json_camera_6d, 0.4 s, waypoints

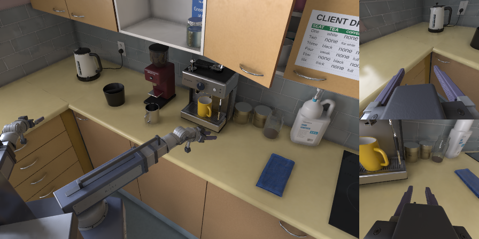R 168 84 1279, 67 7 74, 62 49 -61, 34. L -811 0 1357, -18 -21 96, 98 -13 15, 80. Camera 1906, 0 -76 -65
{"right": {"position": [0.168, 0.084, 1.279], "rotation": [0.404, -0.869, -0.287, 0.624, 0.491, -0.608], "gripper": 0.034}, "left": {"position": [-0.811, 0.000, 1.357], "rotation": [-0.093, -0.969, -0.230, 0.980, -0.130, 0.150], "gripper": 0.080}}

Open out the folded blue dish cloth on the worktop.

{"right": {"position": [0.279, 0.179, 1.191], "rotation": [0.380, -0.911, -0.162, 0.752, 0.406, -0.519], "gripper": 0.034}, "left": {"position": [-0.810, 0.000, 1.357], "rotation": [-0.092, -0.968, -0.232, 0.980, -0.129, 0.151], "gripper": 0.080}}
